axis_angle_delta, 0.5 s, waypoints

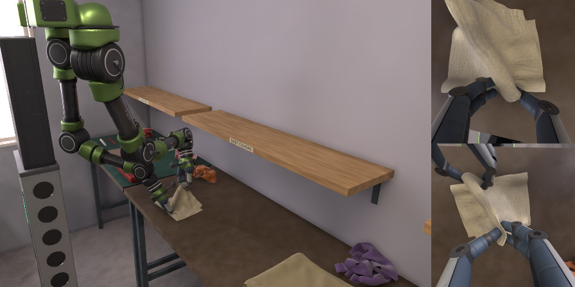R 480 13 886, -11 14 -98, -3 99 14, 0, tips 0 -10 143, 12 3 145, -12 4 144. L 378 -32 808, 43 19 -88, 1 -98 -20, 15, tips 0 16 145, 12 -16 146, -12 -17 146. Base. Camera -201 -1285 1607, 52 79 -33, 83 -55 0

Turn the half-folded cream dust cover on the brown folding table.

right position: 0.0 0.0 0.0; thumb: 0.0 0.7 -0.3; index: 0.0 -0.6 -0.3; middle: 0.0 -0.3 -0.1
left position: 0.0 0.0 0.0; gripper: 0.0; thumb: 0.0 -1.5 -0.5; index: 0.0 1.3 -0.3; middle: 0.0 1.3 -0.3
base: 0.0 0.0 0.0
